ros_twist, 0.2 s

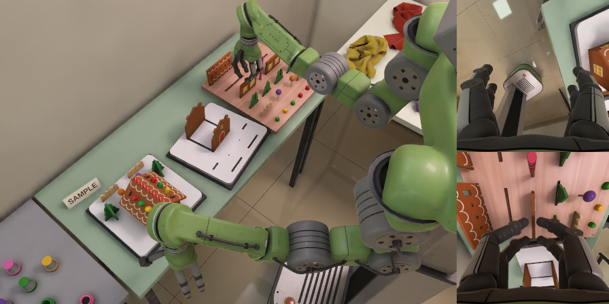R 564 -390 98, 0 1 -100, -96 29 0, 12, tips 18 -14 146, 18 14 146, -18 14 146, -18 -14 146. L 460 336 136, 0 0 -100, 74 -67 0, 126, tips 18 74 147, 18 -74 147, -18 -74 147, -18 74 147. Base. Camera 236 586 1100, 21 -52 -83, -92 -38 0

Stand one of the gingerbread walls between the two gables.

right_twist: {linear: {x: -0.021, y: -0.043, z: -0.042}, angular: {x: 0.00, y: 0.00, z: 0.00}}
right_gripper: {position: 0.011}
right_thumb: {thumb_x: 0.000, thumb_y: 0.000, thumb_z: 0.000}
right_index: {index_x: 0.000, index_y: 0.000, index_z: 0.000}
right_middle: {middle_x: 0.000, middle_y: 0.000, middle_z: 0.000}
right_ring: {ring_x: 0.000, ring_y: 0.000, ring_z: 0.000}
left_twist: {linear: {x: 0.000, y: -0.002, z: 0.000}, angular: {x: 0.00, y: 0.00, z: 0.00}}
left_gripper: {position: 0.126}
left_thumb: {thumb_x: 0.000, thumb_y: 0.000, thumb_z: 0.000}
left_index: {index_x: 0.000, index_y: 0.000, index_z: 0.000}
left_middle: {middle_x: 0.000, middle_y: 0.000, middle_z: 0.000}
left_ring: {ring_x: 0.000, ring_y: 0.000, ring_z: 0.000}
cmd_vel: {linear: {x: 0.000, y: 0.000}, angular: {z: 0.00}}
